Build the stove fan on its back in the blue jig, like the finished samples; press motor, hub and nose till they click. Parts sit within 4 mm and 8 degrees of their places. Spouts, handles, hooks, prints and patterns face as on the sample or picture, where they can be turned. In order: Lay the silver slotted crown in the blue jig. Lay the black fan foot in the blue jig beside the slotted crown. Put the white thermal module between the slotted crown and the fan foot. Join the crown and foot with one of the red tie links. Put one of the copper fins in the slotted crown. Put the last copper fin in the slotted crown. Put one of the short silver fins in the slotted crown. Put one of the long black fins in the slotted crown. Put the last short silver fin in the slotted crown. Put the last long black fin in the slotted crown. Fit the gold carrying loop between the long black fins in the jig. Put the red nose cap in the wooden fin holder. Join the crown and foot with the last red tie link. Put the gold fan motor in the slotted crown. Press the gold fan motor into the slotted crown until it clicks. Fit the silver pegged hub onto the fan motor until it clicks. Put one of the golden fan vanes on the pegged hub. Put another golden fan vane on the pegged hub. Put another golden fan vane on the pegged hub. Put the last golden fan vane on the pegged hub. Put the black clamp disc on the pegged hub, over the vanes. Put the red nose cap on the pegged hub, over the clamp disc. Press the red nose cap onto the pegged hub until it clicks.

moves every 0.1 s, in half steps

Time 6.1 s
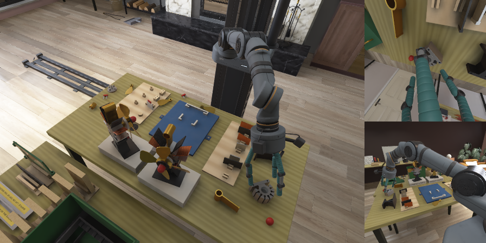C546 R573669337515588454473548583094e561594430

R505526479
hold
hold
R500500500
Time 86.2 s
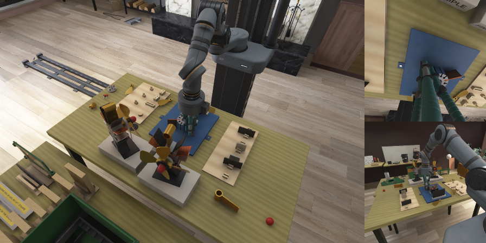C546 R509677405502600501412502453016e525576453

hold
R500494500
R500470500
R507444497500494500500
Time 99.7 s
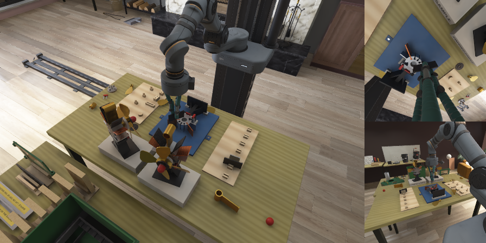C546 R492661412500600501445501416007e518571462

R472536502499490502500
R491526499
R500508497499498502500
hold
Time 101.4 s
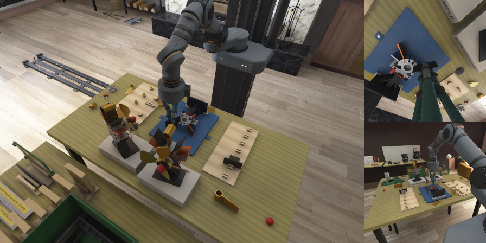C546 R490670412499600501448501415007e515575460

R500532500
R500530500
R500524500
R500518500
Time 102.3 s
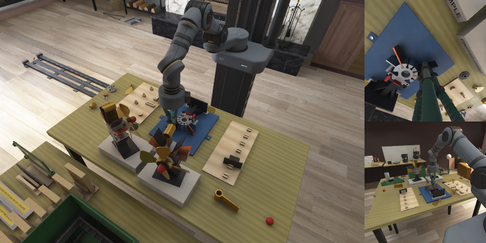C546 R490677412500600501448501415008e514578459

hold
hold
hold
hold
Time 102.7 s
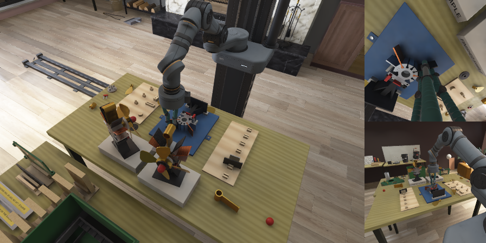C546 R490677412500600501448501415016e514578459

hold
hold
hold
hold
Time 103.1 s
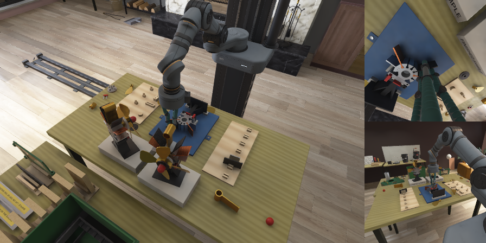C546 R490677412500600501448501415016e514578459

R500472500
R504444498500504500500
R521434488500526500500
R540444474500548500500
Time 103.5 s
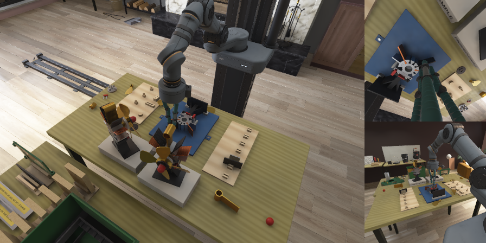C546 R491667411500600501441500419016e517574460

R551464465500560500500
R552482463500564500495
R554494465500564500500
R554498465500564500500
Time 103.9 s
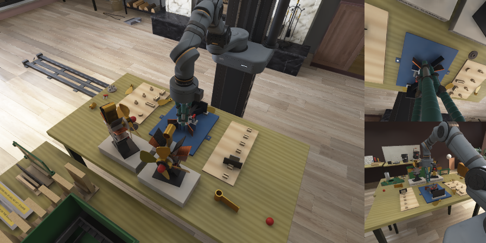C546 R503662403500600501411500455011e524573455

R552500463499564502500
R552500463499566502500
R554500465500566500500
R552502463498564499500
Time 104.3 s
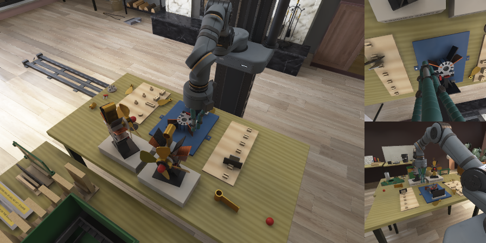C546 R514662395500600501400500503011e532575449

R552502463497564500500
R551500465499566502500
R554500465500566500500e532520476
R552500463498564499500
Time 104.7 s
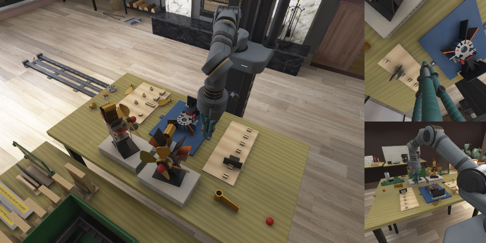C546 R526662387500600501414500550011e539578443

R552500463498564499500
R552502463499564502500
R554506465499564502500
R552508463498566499500
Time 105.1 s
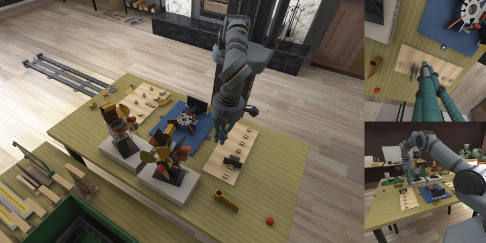C546 R538662379500600500447500585011e547583437

R550516464498564499500
R547524467499558502500
R533534477499540502500
R519540487500522500500
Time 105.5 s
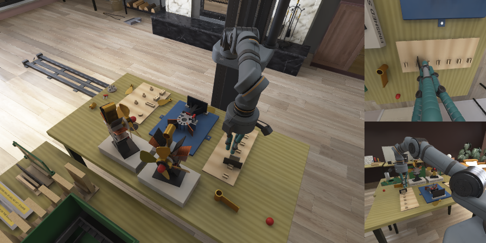C546 R548668373500600500486500599011e554590431

R505526493498510499500
R500508497
hold
R502500501
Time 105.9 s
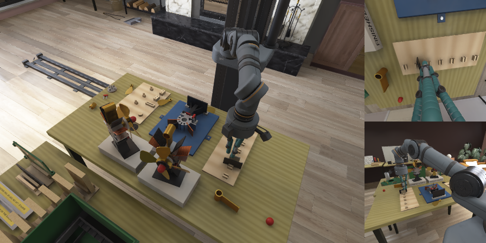C546 R548671372500600500491500600011e554591431

R501500498500500500500
hold
hold
R499514502
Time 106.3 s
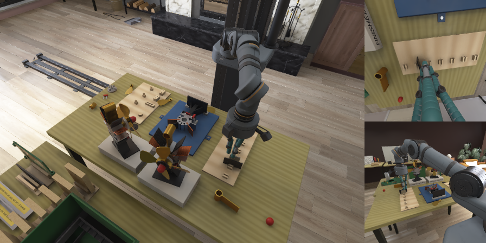C546 R548671372500600500491500600011e554591431

R499528502
R499532502
R499528502
R500516500500500500500
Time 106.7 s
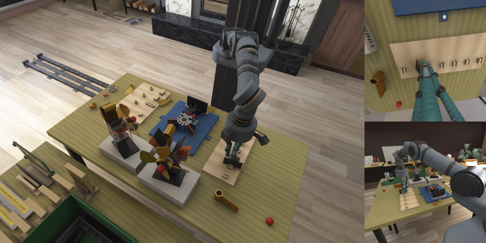C546 R548677372500600500491500600011e554593430

R500504500
hold
hold
R500500500500500500489
R498502499
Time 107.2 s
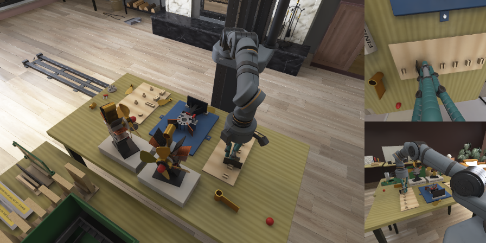C546 R548678372500600500491500600011e554593430

hold
R500498500
hold
hold
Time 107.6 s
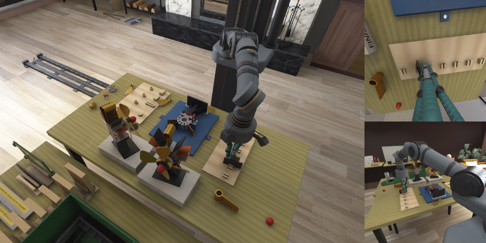C546 R548678372500600500491500600005e554593430

hold
R500474500
R498448503
R484436516
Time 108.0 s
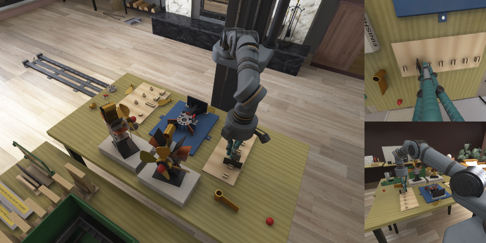C546 R548672372500600500491500600004e554591431

R465440532500502500500
R444454551501504498500
R429470567503504500500
R421482574503504500500
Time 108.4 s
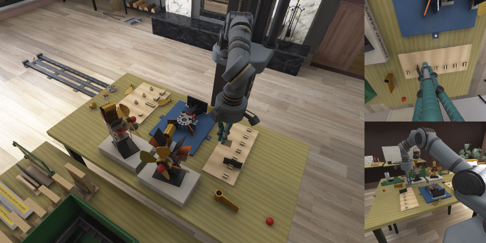C546 R537662382500600499493501600004e547578440

R420488576503504500500
R417490576502504501500e445462561
R417490576500504500500
R416492578501504498500
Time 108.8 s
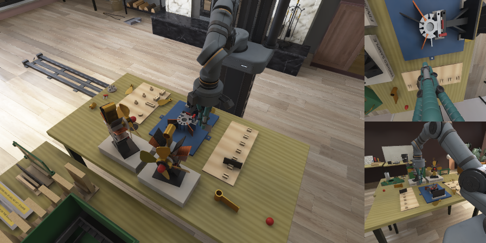C546 R519659399500600499496501600004e535568454

R417492576503504500500
R418494575502506501500
R418496575
R425506569502504501500
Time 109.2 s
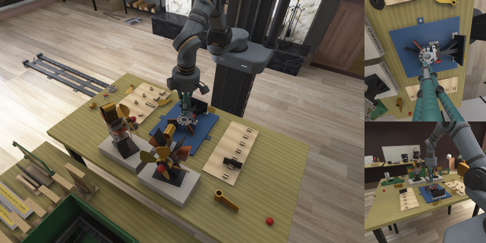C546 R501658416500600499499501600004e525563466

R436518560
R459532537502502501500
R480538518500502500500
R493526507
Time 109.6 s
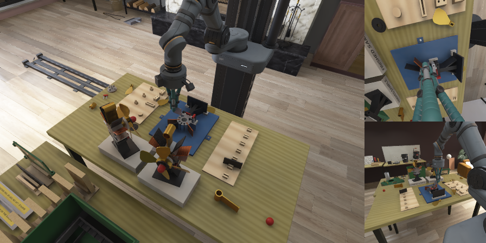C546 R491664425500600500501500600004e519564470

hold
R500500500
hold
hold
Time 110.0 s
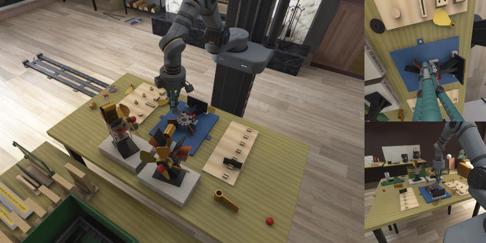C546 R491665426500600500501500600004e519564470

R501506498500502500500
R501510498497504500500
R500512500497504500500
R498508499
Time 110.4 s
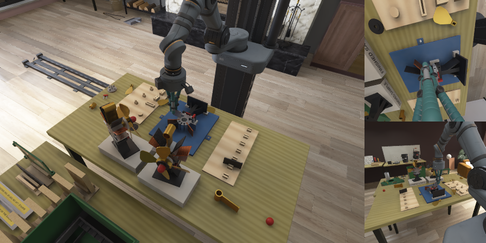C546 R491667425499600499503501600004e518564470

hold
R500502500
hold
hold
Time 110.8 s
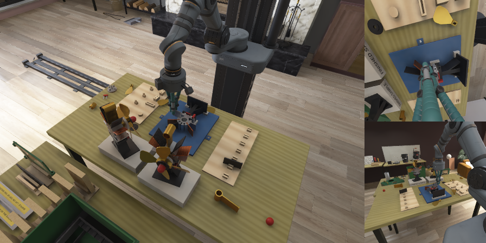C546 R491668425499600499504501600004e518564470

R500514500
R500526500
R500532500
R500530500
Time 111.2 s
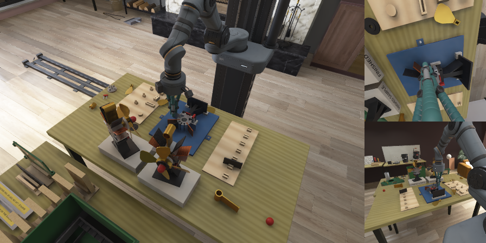C546 R491672425499600499504501600004e517566468

R500526500
R500518500
R498510499
hold
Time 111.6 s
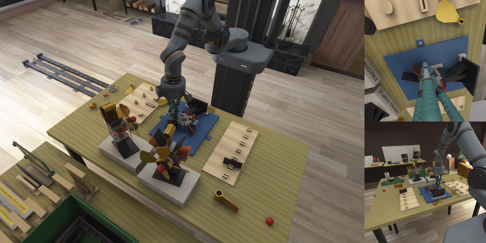C546 R491677425499600499504501600004e516568467

hold
hold
R500500500500500500510
R501500498500500500507
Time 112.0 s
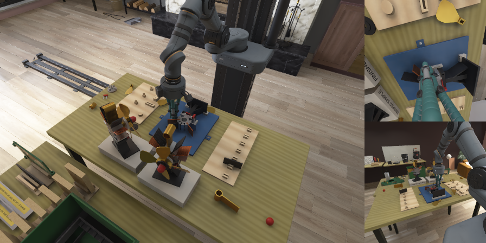C546 R490677425499600499504501600010e516568466

hold
R500500500
hold
hold
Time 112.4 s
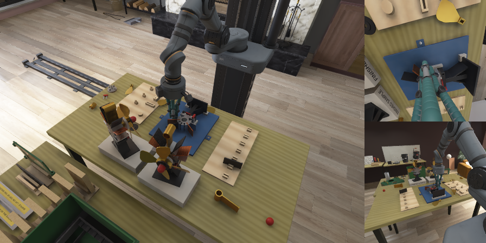C546 R491677425499600499504501600013e516568466

R500468500
R506438495500502500500
R530430475500506500500
R554442450497508500500
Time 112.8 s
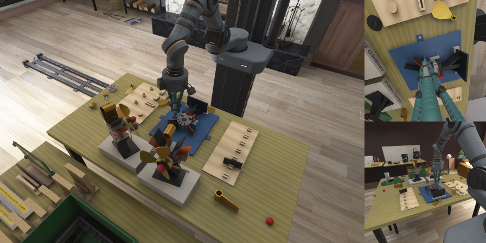C546 R495665422499600498507502600013e520564469

R571466430497510500500
R579486426497512500507
R580496424496514499500
R581498423496514499500
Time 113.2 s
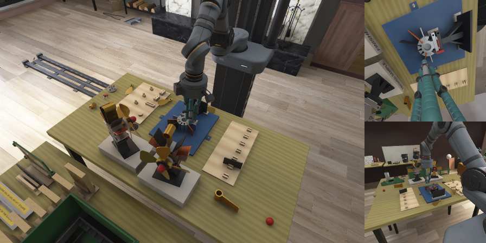C546 R511661405499600495516505599020e530565461

R580500424496514499500
R581500423494514498500
R580498424494514498500
R580498424494512501500
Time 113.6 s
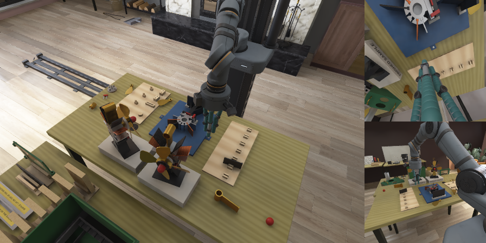C546 R529661388499600493526507596020e541569450

R578502423494512501500
R578508423494514498500
R572518428494512498500
R562530436496510499500
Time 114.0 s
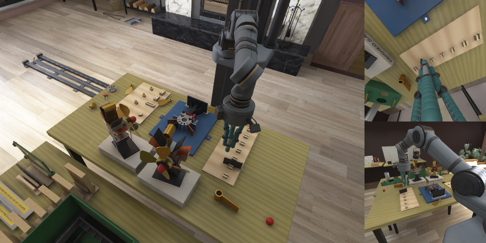C546 R546664372498599490535510593020e552578439

R540542453496506499500
R517548473
R501530488497502500500
hold
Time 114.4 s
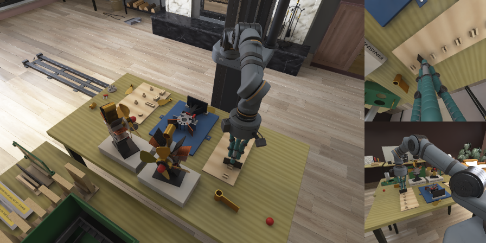C546 R549672367498599489538511592020e556586433

hold
R502500501
hold
R498502499
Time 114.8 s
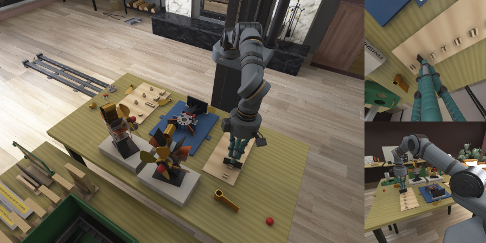C546 R550672367498599488538511592020e556586433

R497512500498498499500
R497524500
R497528500
R500524497
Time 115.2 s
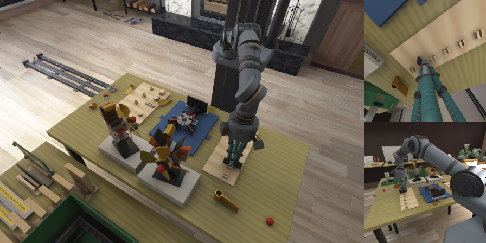C546 R549677367499599488537512592020e555587433

R500514497
hold
hold
hold
R500502500500500500480
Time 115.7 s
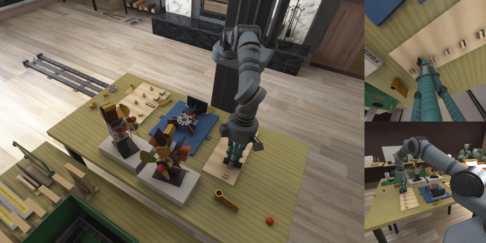C546 R549678367499599488537512592020e555588432

hold
hold
R500498500
hold
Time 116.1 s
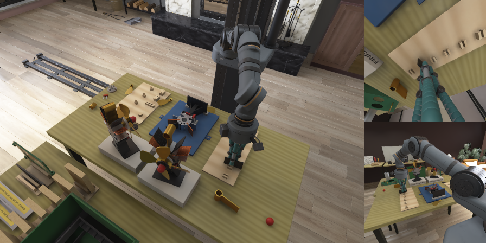C546 R549678367499599488537511592008e555588432

hold
R495472497499498502500
R493446500499492502500
R476440513500474503500
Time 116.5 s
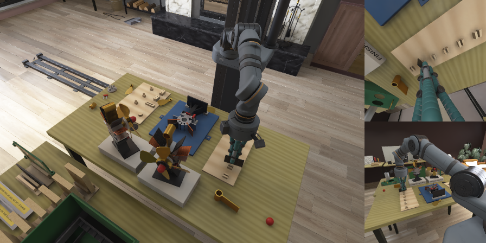C546 R549672367499599488535512593007e555586433

R459448530504456505500
R449462538507444505500
R447476541507440505500
R449484542507438505500
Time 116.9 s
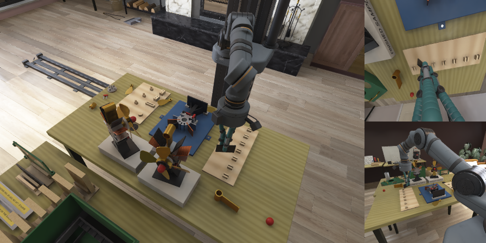C546 R539664375499600490496509599007e548579439

R449486542507438505500
R447488541507438505500
R447488541507436505500
R447490541508436503500
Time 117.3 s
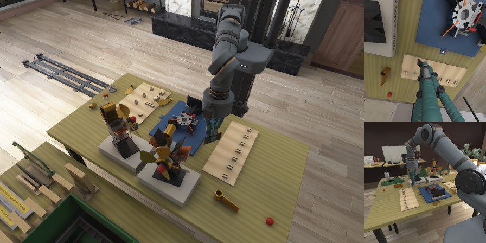C546 R527661384499600494450505587007e541575445

R447488541506438502500
R447490541506438502500
R447490541506438502500
R447492541506436502500
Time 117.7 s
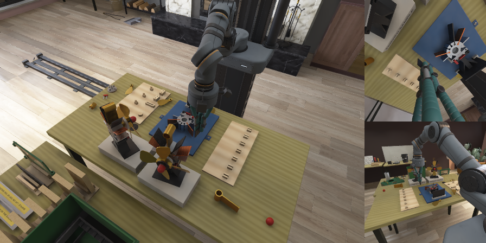C546 R515658393499600498416501554007e533573450

R447496541507436500500
R448504539506440499500
R452512537506444499500
R467526526504460501500
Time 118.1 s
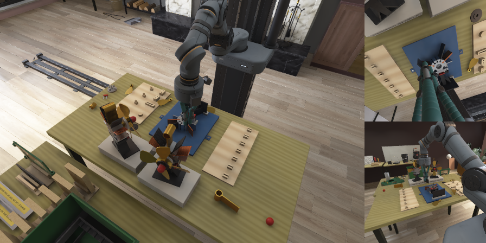C546 R504659402500600502401500512007e526573454

R481534513502478501500
R494524505502490501500
hold
R500500500500500500500
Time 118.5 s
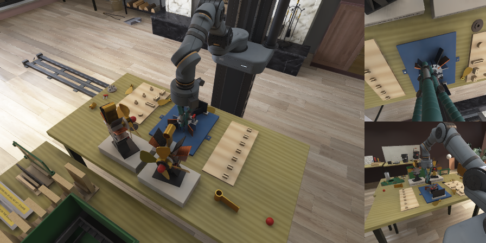C546 R502664403499600503400499501007e525574454

hold
R500502500
R501508498500502497500
R501514496498502496500
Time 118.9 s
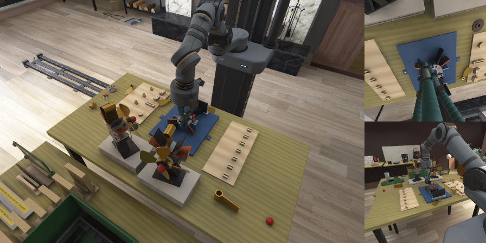C546 R502664403500600503400500502007e524574454

R501516496498502496500
R501514498
R500510500498500499500
R500508500
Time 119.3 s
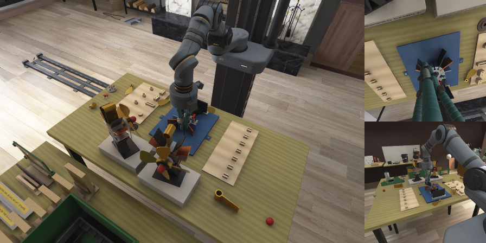C546 R502668403502600501400502502007e523576453

hold
hold
hold
R500512500
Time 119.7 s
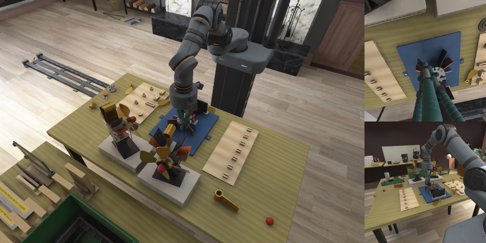C546 R502668403502600501400502502007e523576453

R500526500
R500534500
R500532500
R500524500
